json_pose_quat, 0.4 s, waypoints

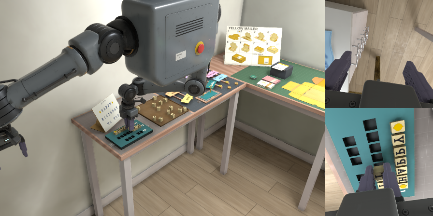R 333 -55 50, 0 0 -100, 100 -1 0, 18. L 337 526 185, 0 0 -100, 0 -100 0, 94. Base. Camera -710 743 977, 60 -60 -53, -71 -71 0
{"right": {"position": [0.333, -0.055, 0.050], "rotation": [0.001, -0.710, -0.704, 0.001], "gripper": 0.018}, "left": {"position": [0.337, 0.526, 0.185], "rotation": [0.000, -1.000, 0.000, 0.000], "gripper": 0.094}, "base": [0.000, 0.000, 0.000]}

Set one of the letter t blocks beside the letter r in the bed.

{"right": {"position": [0.333, -0.055, 0.042], "gripper": 0.000}, "left": {"position": [0.337, 0.525, 0.186]}, "base": [-0.001, 0.000, 0.000]}
